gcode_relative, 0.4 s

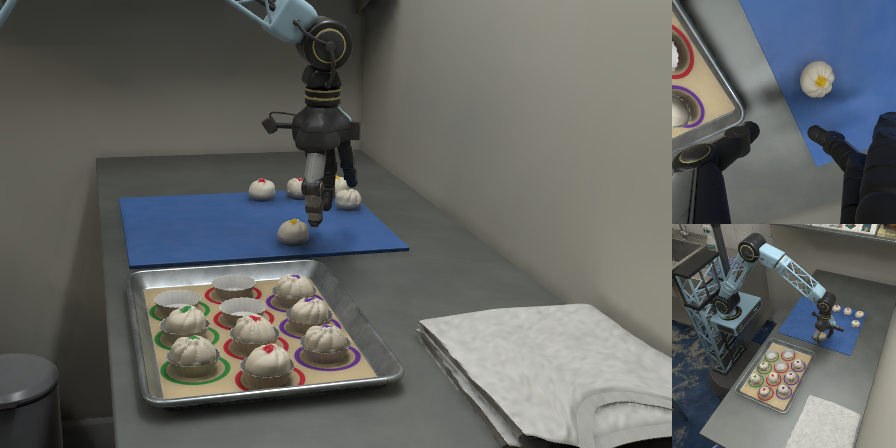R 744 4 100, 2 2 -100, 46 89 2, 63, tips 0 -44 176, 30 120 161, 0 42 178, -30 125 157. Base. Camera 368 -1397 523, 26 92 -30, 96 -27 3

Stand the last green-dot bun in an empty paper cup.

G91 G1 X41.5 Y85.8 Z-0.4 A0.1 B-0.1 C-5.3 S64.2
M100 (index) 0.0 -0.9 0.8
